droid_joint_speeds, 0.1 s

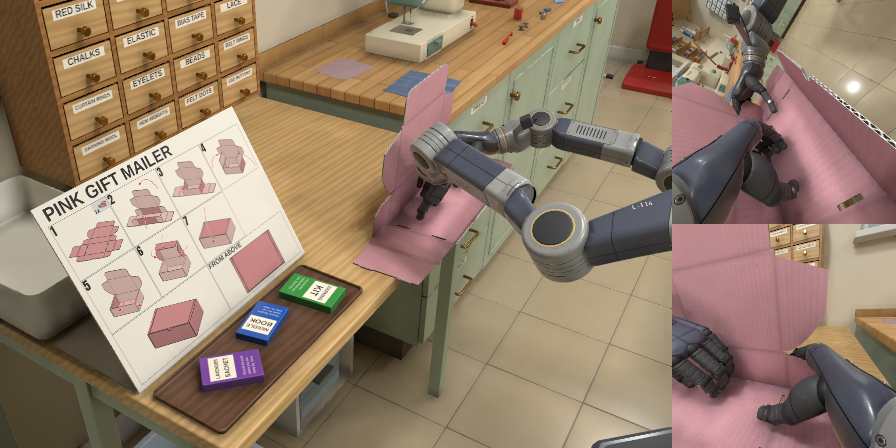R joints 23 41 -31 55 82 -40 -23, 695 -110 825, 25 73 -64, 92 3 39, 70, tips 27 9 126, 21 92 126, 4 95 126, -12 93 122, -27 94 108. L joints 13 68 -61 44 84 -62 -76, 661 34 818, 31 -1 -95, -4 100 -2, 49, tips 13 -18 124, 19 -81 125, 4 -82 125, -12 -83 122, -28 -85 109. Torso joints 496. Base. Camera 171 1157 1554, 45 -71 -54, -84 -54 0

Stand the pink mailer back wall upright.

[0.00, -0.01, 0.01, 0.00, 0.01, 0.00, -0.03, 0.16, 0.000, -0.013, -0.003, 0.000, 0.000, 0.000, 0.000, 0.010, 0.000, 0.000, 0.000, 0.000, 0.000, 0.000, 0.000, 0.00, 0.00, 0.00, 0.01, 0.00, 0.00, 0.00, 0.44, 0.000, 0.000, 0.000, 0.000, 0.000, 0.000, 0.000, 0.000, 0.000, 0.000, 0.000, 0.000, 0.000, 0.000, 0.000, 0.001, 0.000, 0.000, 0.00]
